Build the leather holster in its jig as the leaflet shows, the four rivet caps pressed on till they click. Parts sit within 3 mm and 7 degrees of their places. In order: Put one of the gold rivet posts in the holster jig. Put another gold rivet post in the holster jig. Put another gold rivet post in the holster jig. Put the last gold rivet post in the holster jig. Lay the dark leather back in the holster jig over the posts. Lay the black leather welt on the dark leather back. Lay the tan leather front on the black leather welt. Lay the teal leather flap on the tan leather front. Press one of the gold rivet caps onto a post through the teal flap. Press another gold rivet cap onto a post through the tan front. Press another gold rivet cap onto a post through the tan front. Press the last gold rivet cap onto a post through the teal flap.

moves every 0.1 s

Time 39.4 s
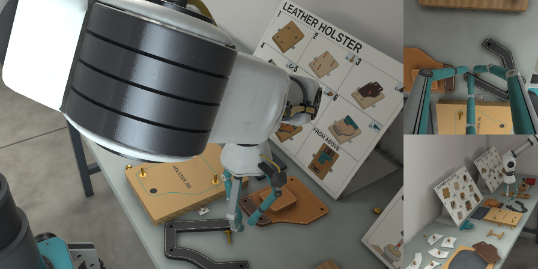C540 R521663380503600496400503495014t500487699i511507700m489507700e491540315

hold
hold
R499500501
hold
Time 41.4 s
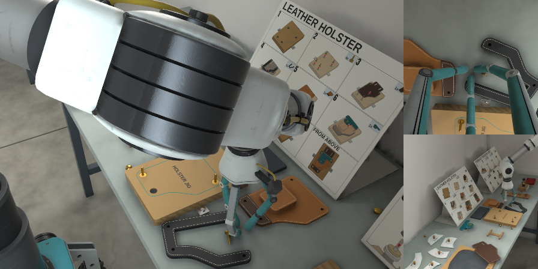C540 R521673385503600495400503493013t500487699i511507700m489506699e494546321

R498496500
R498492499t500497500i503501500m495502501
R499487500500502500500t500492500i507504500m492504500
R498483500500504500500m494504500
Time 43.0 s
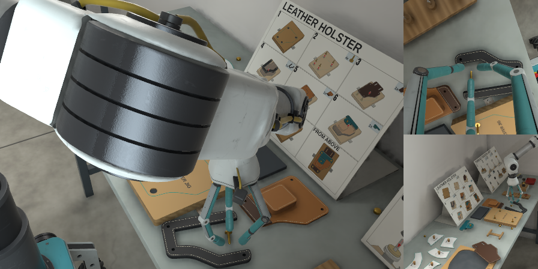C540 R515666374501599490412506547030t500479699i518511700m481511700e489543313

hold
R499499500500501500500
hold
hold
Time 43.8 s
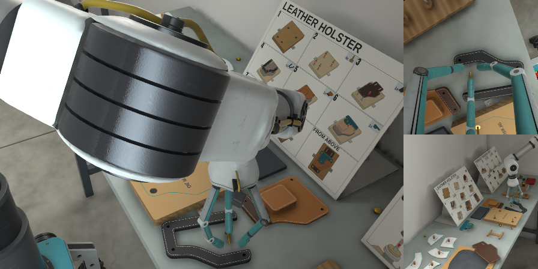C540 R515668374501599490412505547030t500479699i518511700m481511700e490543313

R498509501500498500500
R498505504
R498501507
R499498510
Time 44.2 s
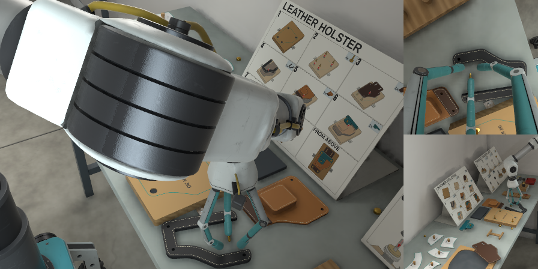C540 R514670375501599490411505546029t500479699i518511700m482511699e490544315

R498498512m499500500
R498498512
R498498512
R499498512
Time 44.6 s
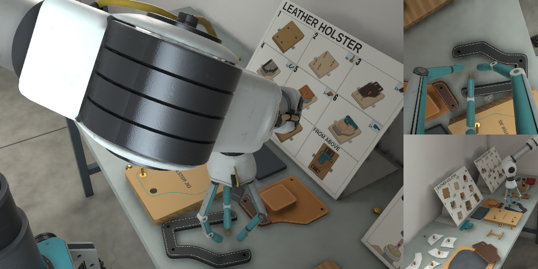C540 R514670379501599490411505546029t500479699i518511700m482510699e492545318

R499498511
R498494508
R498488505
R498481503502497501500
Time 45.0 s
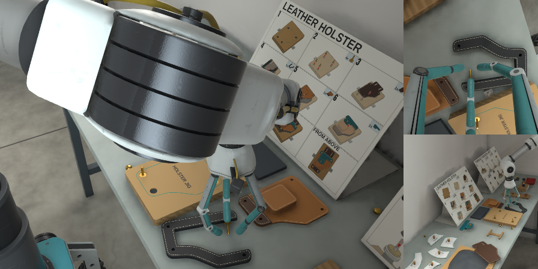C540 R514668382501599490411505545029t500479699i518511700m482510699e493545319

R499478502504493501500
R499479502506489501500
R499482503506488500500
R499487504506490500500
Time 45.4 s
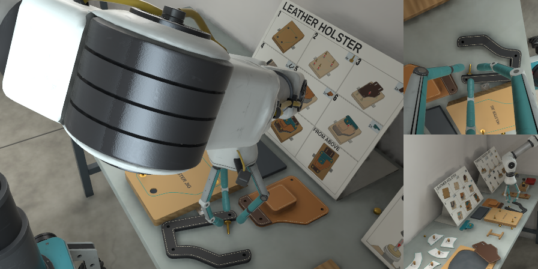C540 R514661383501600496406502535029t500479699i518511700m482510699e490542314

R500492505504492500500t500503500i497498500m502499500
R499496505503495500500t500505500i495497500m504498500
R499498504502497500500t500505500
Rt500504500i496498500m504498500
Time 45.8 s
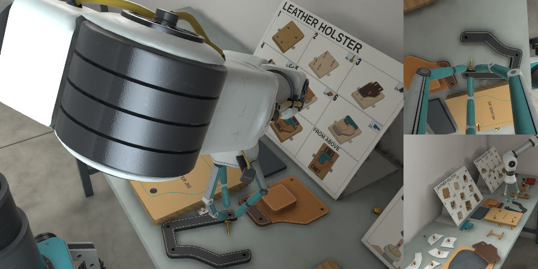C540 R514660385501600500404501529020t500484699i514508700m485509699e489542312

R499499501t500503499i496498499m504498499
Rt500507498i491495497m509495497
Rt500501500i499499500m501499500
Rt500503499i496497498m504498499
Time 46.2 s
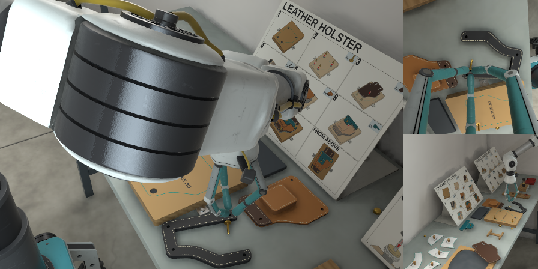C540 R514660385501600500404501529008t500488699i508505698m491505698e489542312

Rt500497502i505503502m496502502
R498500501499501500500t500492501i508505501m493504501
R498503502498502500500t500490501i511506501m490505501
R498508503496506500500i507504500e508501513
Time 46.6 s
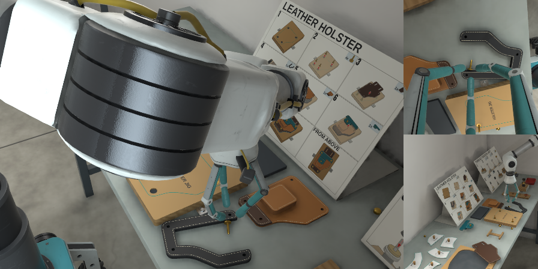C540 R514661385501600499405501531026t500480700i517510699m483509699e489542313

R498514504493510499500m497502500
R498517505492512499500
R498518504493510499500
R499516502495507499500
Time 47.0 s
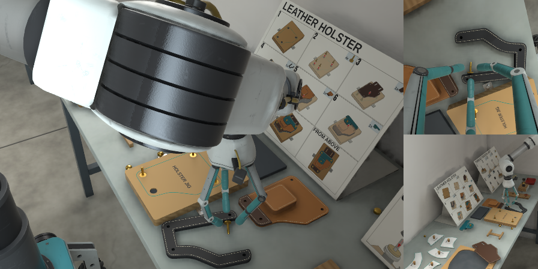C540 R514667386501600491409504542030t500479699i518510699m482511699e494544321

R498513501
R499508499
R499503497
R499500494
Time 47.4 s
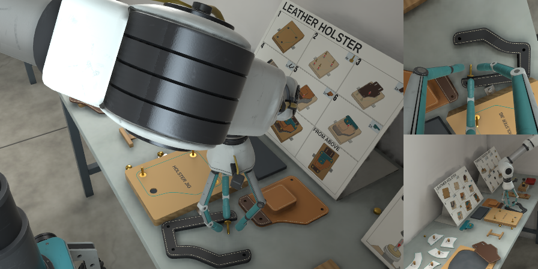C540 R514670385501599489410506544030t500479699i518510699m482511699e495546323

R499499491
R499499490
R499499489
R499499490
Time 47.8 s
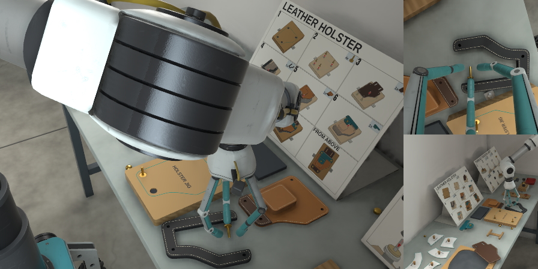C540 R514670381501599489410505544030t500479699i518510699m482511699e494545321

R499499491
R500499494
hold
R499497500
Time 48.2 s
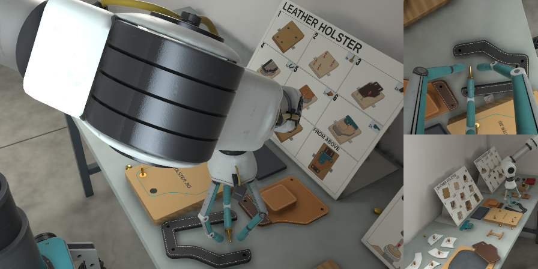C540 R515670379501599489410505543030t500479699i518510699m482511699e493545319

R499494502
R499492499
R499491494
R499492489
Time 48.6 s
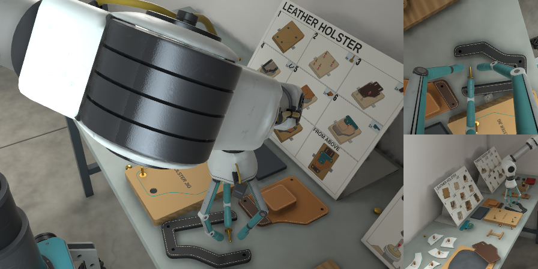C540 R515668378501599489410506544030t500479699i518510699m482511699e492545317

R499495488
R500497489
R500499493
hold
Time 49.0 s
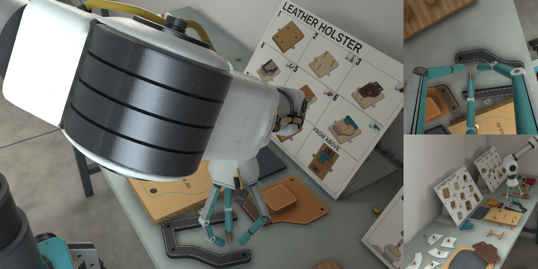C540 R515667375501599489410505543030t500479699i518510699m482511699e490544314

hold
hold
R498500501500499500500
R498502501
R499503501501498500500
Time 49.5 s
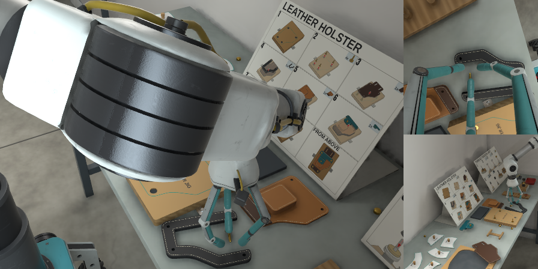C540 R515668375501599489410505543030t500479699i518510699m482511699e490544314

R499503501501498500500
R499502501500498500500
R499501501500498500500
R499500503
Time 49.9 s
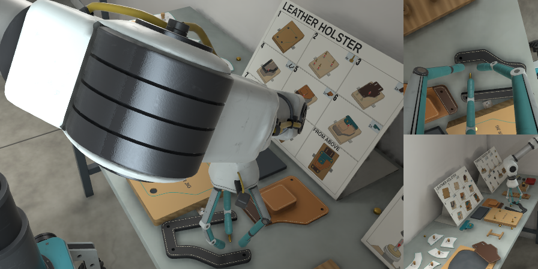C540 R515669375501599490409505541030t500479699i518510699m482511699e490545315

R498500505
R498499506e504499507
R498500507
R498499508
